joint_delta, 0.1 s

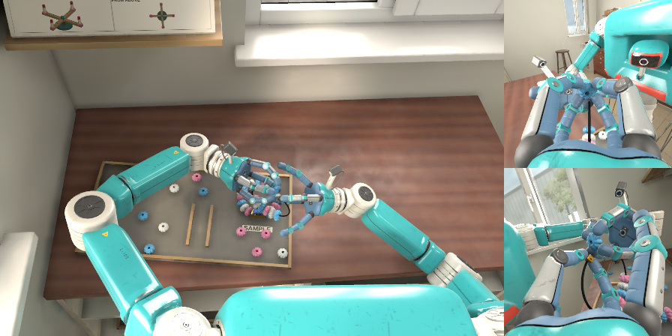R joints 40 19 -40 96 142 -44 66, 389 74 199, -18 92 35, 39 40 -83, 6, tips 0 -9 123, 75 0 122, 0 10 123, -75 0 122. L joints 72 56 -73 89 1 75 -150, 401 97 220, -53 -85 5, -62 43 66, 20, tips 0 17 123, 17 0 123, 0 -17 123, -16 0 122. Torso joints 368. Base. Camera -138 196 1080, 57 -5 -82, -3 -100 4

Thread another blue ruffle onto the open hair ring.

R500500500500500500500494t500506497i499500500m500491495r500500500 L500500500501499499500485t500496499i494501498m500506498r505501498 B500500500
